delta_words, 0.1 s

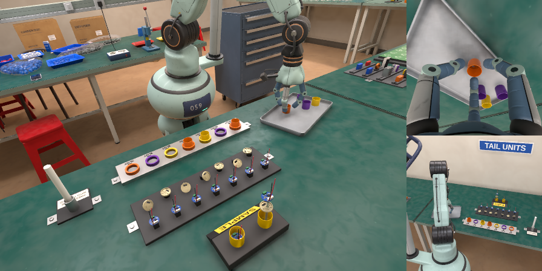R 270 405 735, 1 100 -1, 48 0 87, 39, tips 0 -27 147, 23 14 147, -24 13 147. Base. Camera 439, -5 57 82, 100 9 0

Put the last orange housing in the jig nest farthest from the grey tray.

R right 0 close 6t500506500i495497500m504498500 B500500500
